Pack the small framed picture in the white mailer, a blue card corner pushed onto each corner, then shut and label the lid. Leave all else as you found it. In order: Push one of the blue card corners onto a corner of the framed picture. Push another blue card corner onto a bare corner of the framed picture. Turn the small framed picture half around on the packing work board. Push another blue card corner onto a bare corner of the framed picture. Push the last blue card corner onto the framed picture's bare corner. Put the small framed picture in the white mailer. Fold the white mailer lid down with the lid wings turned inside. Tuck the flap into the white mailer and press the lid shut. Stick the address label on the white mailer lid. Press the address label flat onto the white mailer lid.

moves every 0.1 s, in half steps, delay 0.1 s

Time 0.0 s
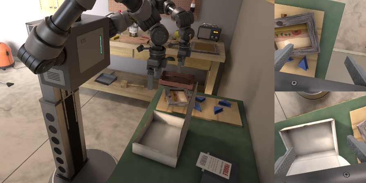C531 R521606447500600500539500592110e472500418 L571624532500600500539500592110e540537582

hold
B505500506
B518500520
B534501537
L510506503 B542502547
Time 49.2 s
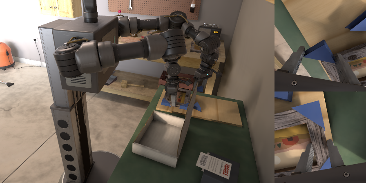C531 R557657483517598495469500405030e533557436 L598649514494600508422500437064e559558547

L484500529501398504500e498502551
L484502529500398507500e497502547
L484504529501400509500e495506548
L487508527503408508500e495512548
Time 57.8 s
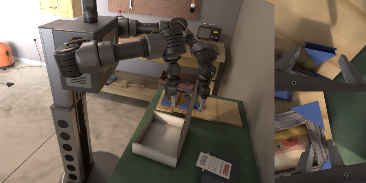C531 R557657484516599494469500405030e533557437 L593659486500600500502500400082e558565530

L500514500
L500506500
hold
hold
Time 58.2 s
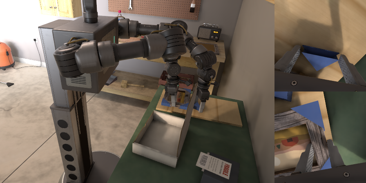C531 R557657483516599494469500405030e533557437 L593663486500600500502500400082e558568530

L500498500500500500482
hold
hold
hold
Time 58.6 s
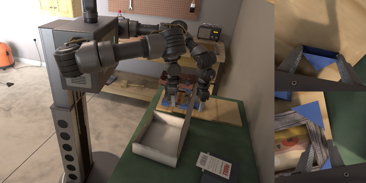C531 R557657483516599494469500405030e533557437 L593663486500600500502500400070e558568530

hold
hold
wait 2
L498490501
L498478501
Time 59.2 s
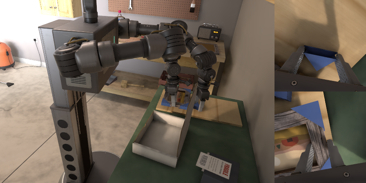C531 R557657483516599494469500405030e533557437 L593663486500600500502500400065e558568529

L498458501
L497444502500504500500
L486442518500512500500
L471452538500522500500
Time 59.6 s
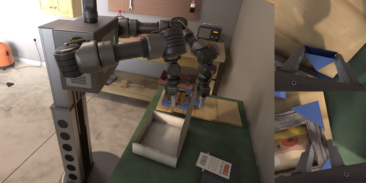C531 R557657483516599494469500405030e533557437 L593655486500600500501500400065e558562531

L453468564500538500500
L440482583500550500500e497458601
L431490592500556500500e490460606
L429494593498556501500
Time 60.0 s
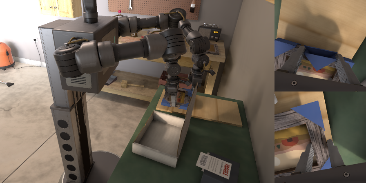C531 R557657483516599494469500405030e533557437 L584648498501600500476500403065e558553548

L429498593498556501500
L429502593500556500500
L428506595501558502500
L430510591501556502500
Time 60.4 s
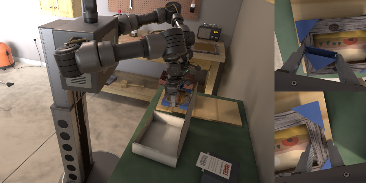C531 R557657484516599494469500405030e533557437 L569647518501600499439500421065e554548571

L438516582500550500500
L449524566500540500500e475534575
L469536540501524502500
L487546517
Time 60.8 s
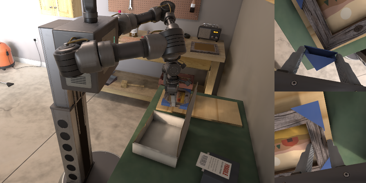C531 R557657484516599494469500405030e533557437 L556651536501600498414500449065e548551589

L498540501
L500528497
hold
L498504501
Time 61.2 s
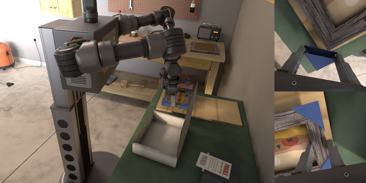C531 R557657483516599495469500405030e533557437 L555659538500600499412500452065e549558590

hold
hold
L503498493499500498500
L505496486
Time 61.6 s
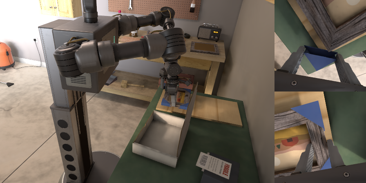C531 R557657484516599494469500405030e533557437 L554660538500600499412500452065e549558590

L505496486
L503496490
L501494494
L501492494
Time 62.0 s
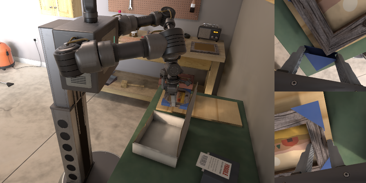C531 R557657484516599494469500405030e533557437 L555659535501600499412500452065e550558588

L501494492
L501498492497500500500
L501502492491500494500
L501504494484500492500
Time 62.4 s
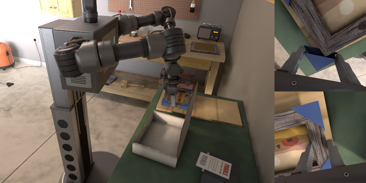C531 R557657483516599494469500405030e533557437 L556658534501600498412500452065e550557587

R500498503 L501504494484500492500
L503502493487500492500
L503500488492500496500
R501500502 L504500485
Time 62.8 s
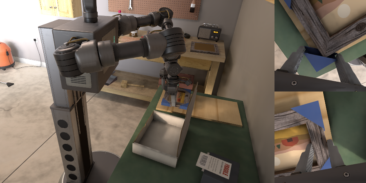C531 R557657484516599493469499405030e533557437 L556658533507599488412500452066e547560594

hold
hold
hold
hold
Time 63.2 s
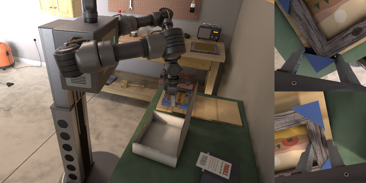C531 R557657484516599494469499405030e533557437 L557658531507599486412500452065e547560594

L499500498
hold
L499500498499500498521
hold
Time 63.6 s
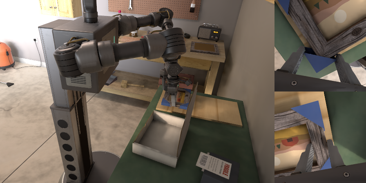C531 R557657484516599494469499405030e533557437 L557658531507599486412500452065e547560594

hold
hold
L500500500
hold
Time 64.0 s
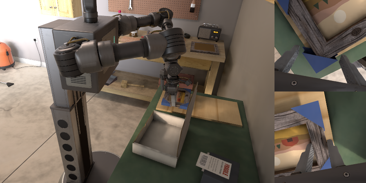C531 R557657484516599494469500405030e533557437 L557658531508599486412500452086e547561594

L494500505502492503500
R499500498 L485500513506478505500
L480498517510468507488e507486483
L479498518512466506500e509486481
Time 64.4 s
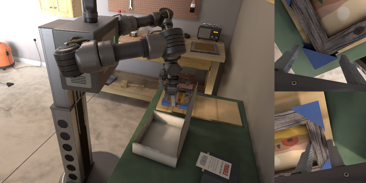C531 R557657484516599495469500405030e533557437 L555659533507599489418499443086e547560594

L484498512508474504467e507492485
L492500506504488502500
hold
R500500500
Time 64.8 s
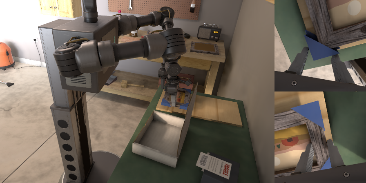C531 R557657484516599495469500405030e533557437 L552658535505600495427500431049e548558591

L503498493500502500500
L507498483500508500500
R501498502 L511500475500510500500
L511500475500510500500
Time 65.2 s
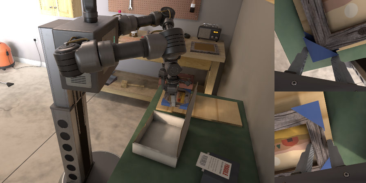C531 R557657484516599494469500405030e533557437 L553658533505600495425500434050e549558589

R499500506 L510500476500510500500
R499500506 L505498479500508500500
R499500508 L503498480499500498500
R499500513 L502498479497492500500
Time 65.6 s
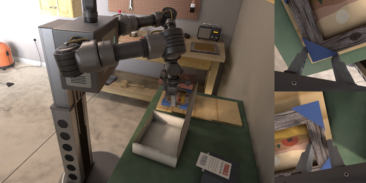C531 R557657483516598494468499405030e533557437 L554659529504600496422501438051e551558584

L502498479497490500500
R497500517
hold
R497500517 L498496484
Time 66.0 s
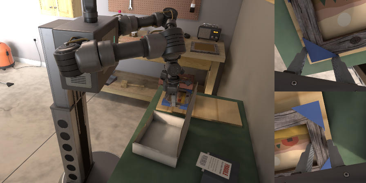C531 R557657483516598493468498405030e533557438 L555659528504600498426502433052e552558582

hold
R498500514 L499496486
R497500510 L500496493
R497500507 L499496498494504499506
R498500504 L495498504
L495494506
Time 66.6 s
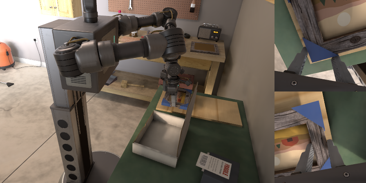C531 R557657483516598494468499405030e533557437 L555659529504600496425501433052e552558583

L496486508
L499472508498500501540
L501454514500500500540
L501436522500500500539e476450528
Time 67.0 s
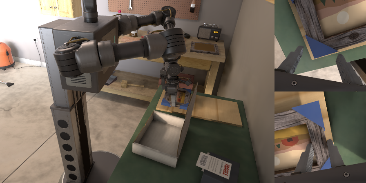C531 R557657484516598494469500405030e533557437 L554654530504600495425500434079e550557586

L501426529e468446538
R500494500 L501424532e463446541
R500486500 L500430530
R499474498 L500446524
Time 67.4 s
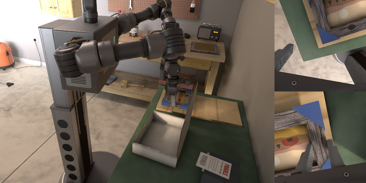C531 R557657484516599494469499405030e533557437 L554639536505600495425500434110e544546594

R499462491 L501464514
R497456482 L500480507
R494460475
R496468474
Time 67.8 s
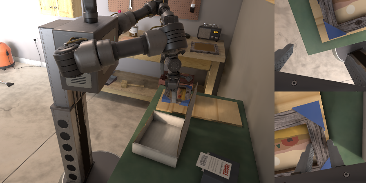C531 R557649481516598494469500405030e533552434 L554632539504600495425500434110e539541598

R496476481 L500500500
R499484488
R499492496
hold
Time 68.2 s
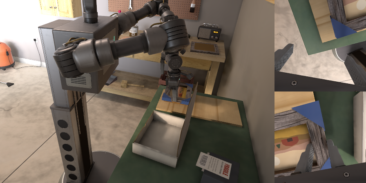C531 R556645477516599494469500405030e532547429 L554632539504600495425500434110e539541598

hold
hold
B500500502
B498500508
B497500518
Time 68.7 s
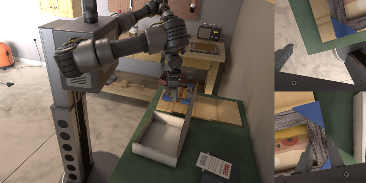C531 R556645478516599494469499405030e532547429 L554632540504600495425500434110e539541598

R497498502502500499500 B495500528
B493500537
R498498504 L497500502 B492500545
L497498502 B491500554
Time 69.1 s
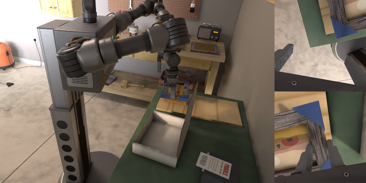C531 R554645487517599496476500403030e534547437 L548632548505600495430500428110e529541606

B489499561
R498498501502498499500 L497500502 B488499566
R497496502 B487499571
B486499576
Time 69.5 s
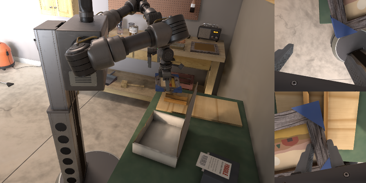C531 R548645508517599499494500400030e537547456 L531632568505600496444500417110e501541621

B485499579
B485499580
B485499581
B485499582
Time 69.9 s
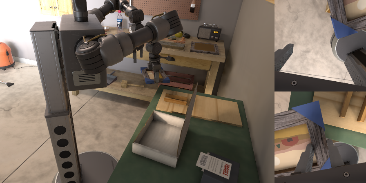C531 R533645534517598503518500402030e535547480 L503632589506600498465500406110e462541633

B486499582
B486499579
B486499575
B487499572
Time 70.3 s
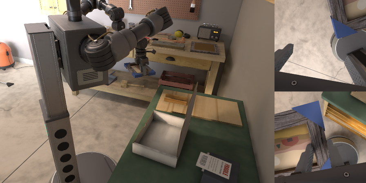C531 R513645557516598507541500409030e528547505 L470632602507600499488500401110e420541636

B488499565
B489499560
B491499551
B492499544
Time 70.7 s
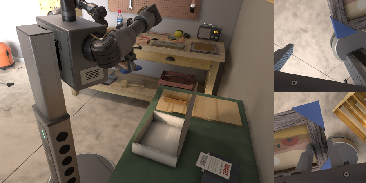C531 R492645572514598510559500419030e517547524 L441632607507600500508500400110e385541630

L504500499 B493499536
R503498498 B495499527
L503498498 B497499517
R504500499501502502500
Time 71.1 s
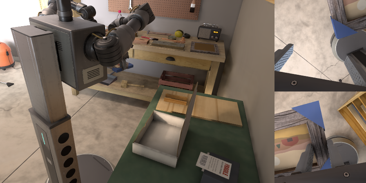C531 R479645577513598512567500426030e509547533 L425632608507600501519500402110e367541624

B500500499
B500500491
B500500482
B500500474
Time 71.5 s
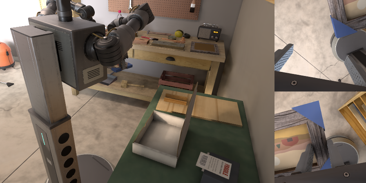C531 R479645578513599511567500426030e509547533 L425632607507600501520500402110e366541624

R500496497 L503498498 B500500467
R503498498 B500500460
B500500453
L502500499 B500500447
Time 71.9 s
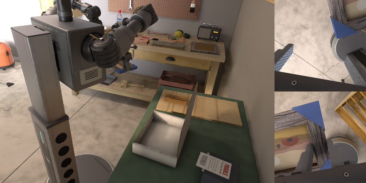C531 R488645570514598510560500420030e514547523 L437632605507600501510500401110e380541627

B500500441
B500500435
R500498497 B500500431
B500500427
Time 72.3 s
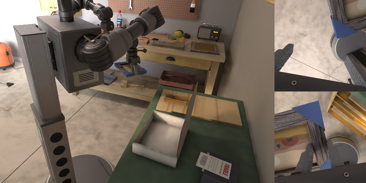C531 R503645556515598508545500411030e521547505 L459632599507600499493500400110e407541630

L500500497 B500500422
B500500420
B500499419
B500499416
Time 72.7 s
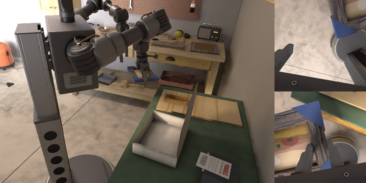C531 R519645533517599504523500403030e524547479 L485632585506600498471500404110e442541627

B500499415
B499499416
B499499415
L499498498 B500499418
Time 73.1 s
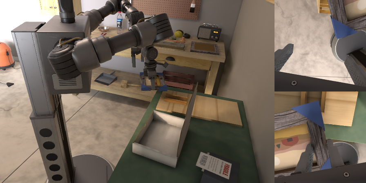C531 R529645504517599500498500400030e521547451 L510632563506600496448500415110e478541615

B500499419
B500499422
B500499425
B500499430
